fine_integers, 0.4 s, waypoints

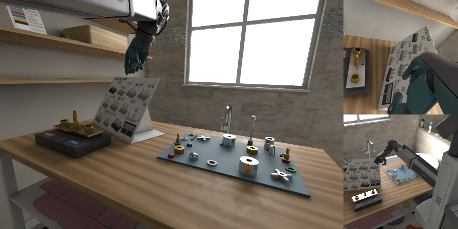R 616 319 273, -22 7 -97, 50 87 -5, 13, tips 17 25 104, 17 70 105, 6 36 86, -9 31 78, -18 32 70. Base. Camera 172 -153 273, 83 52 -22, 54 -84 3
61576,31852,27349,-7580,-28036,-170,1313,1722,2505,10402,1721,7025,10526,628,3611,8641,-909,3119,7845,-1811,3203,7018,0,0,0

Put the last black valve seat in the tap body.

67384,18519,27306,-11706,-26691,-788,1319,1716,2500,10401,1716,6957,10512,630,3589,8631,-918,3103,7782,-1742,3226,7070,-14,-11,2
